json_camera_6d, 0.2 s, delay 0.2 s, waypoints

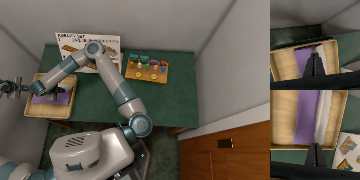R -481 4 1115, 2 5 100, 6 -100 5, 5. L -701 -8 1119, 1 5 100, 6 -100 5, 5. Base. Camera 1161, 0 -34 -94
{"right": {"position": [-0.481, 0.004, 1.115], "rotation": [-0.998, -0.060, 0.020, 0.061, -0.997, 0.052], "gripper": 0.005}, "left": {"position": [-0.701, -0.008, 1.119], "rotation": [-0.998, -0.055, 0.017, 0.056, -0.997, 0.051], "gripper": 0.005}, "base": [0.000, 0.000, 0.000]}

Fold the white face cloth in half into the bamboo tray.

{"right": {"position": [-0.482, 0.026, 1.121], "rotation": [-0.998, -0.060, 0.017, 0.059, -0.997, -0.046], "gripper": 0.004}, "left": {"position": [-0.702, 0.014, 1.126], "rotation": [-0.998, -0.056, 0.015, 0.056, -0.998, -0.009], "gripper": 0.004}, "base": [0.000, 0.000, 0.001]}
